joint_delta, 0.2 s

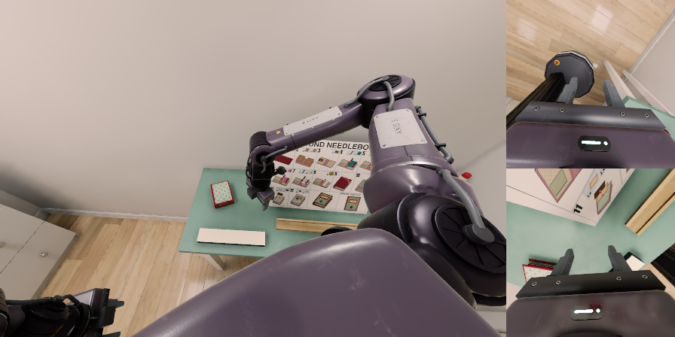R joints 95 50 -121 116 -63 -9 57, 387 -208 874, 1 0 -100, -99 -11 -1, 66. L joints 103 85 -126 143 -75 -17 44, 252 282 919, 0 0 -100, 98 -19 0, 50. Torso joints 778. Base. Head -29 52. Camera 121 -35 1483, 54 -30 -79, -48 -88 0

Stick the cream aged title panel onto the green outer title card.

R506621475583492458393500 L500499500500500500501500 B500500500 E501500
